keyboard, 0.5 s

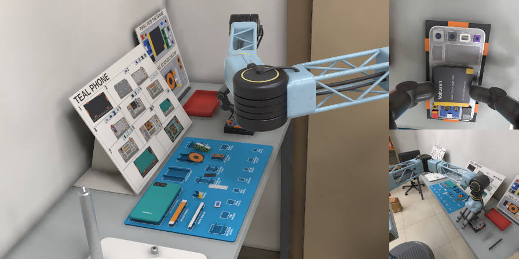R 110 722 1487, -2 100 5, 95 3 -31, 46, tips 0 -38 159, 30 108 169, 0 32 160, -30 109 169. Camera 759, -3 46 89, 100 7 0

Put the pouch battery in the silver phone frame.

> d1 f9 s2 k1 e1 x15
